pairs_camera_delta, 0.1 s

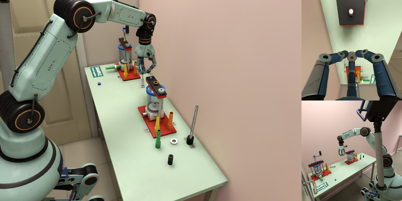R -31 -154 1120, -2 79 61, -98 -13 13, 21, tips 0 -18 146, 16 9 146, -16 9 146. Base. Camera 741, 3 -80 -60

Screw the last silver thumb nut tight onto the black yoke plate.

position x=+16 y=-1 z=-52 rotation rx=-0.1 ry=-9.9 rz=-7.6 grip=-15 thumb thumb_x=+0 thumb_y=+9 thumb_z=-4 index index_x=-12 index_y=-7 index_z=-6 middle middle_x=+12 middle_y=-7 middle_z=-6
